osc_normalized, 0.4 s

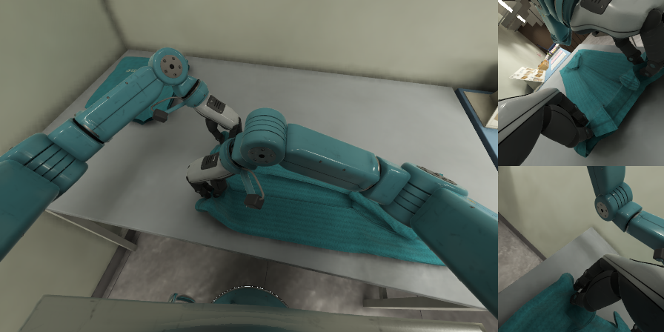R 371 103 64, 0 3 -100, 12 99 3, 1, tips 14 36 125, 22 52 126, 3 52 125. L 528 83 64, 4 -3 -100, 16 99 -2, 1, tips 15 -35 124, 21 -50 125, 6 -51 126. Base. Head 3 56. Camera 162 4 493, 56 3 -83, 5 -100 0

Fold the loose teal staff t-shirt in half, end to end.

[-0.010, -0.096, 0.155, 0.042, -0.009, 0.001, 1.00, 0.000, 0.000, 0.000, 0.000, 0.000, 0.000, 0.000, 0.000, 0.000, -0.012, -0.099, 0.151, -0.037, 0.019, 0.001, 1.00, 0.000, 0.000, 0.000, 0.000, 0.000, 0.000, 0.000, 0.000, 0.000, 0.000, 0.000, 0.000, 0.000, 0.000]
